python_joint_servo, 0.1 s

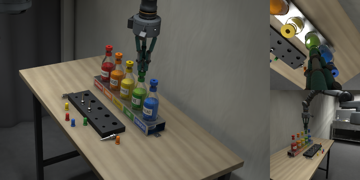R joints 16 -5 60 75 -14 52 -115, 660 -135 231, 1 0 -100, 100 0 1, 13. Torso joints 933. Camera -137 -1221 883, 51 71 -49, 84 -54 9
arm.servo_j([0.286, -0.086, 1.041, 1.308, -0.239, 0.913, -2.015])
arm.gripper.move(0.013)
torso.move(0.933)

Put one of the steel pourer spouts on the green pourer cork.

arm.servo_j([0.286, -0.085, 1.051, 1.302, -0.239, 0.910, -2.015])
arm.gripper.move(0.007)
